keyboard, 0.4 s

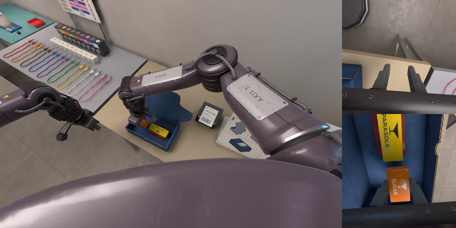R -156 633 311, -6 100 5, -43 2 -90, 39. L -373 580 260, -6 99 14, -92 -11 38, 35. Base. Camera 711, 0 87 49, 100 0 0

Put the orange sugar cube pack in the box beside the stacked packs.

R> d1 f51 s1 k2 l3 x10
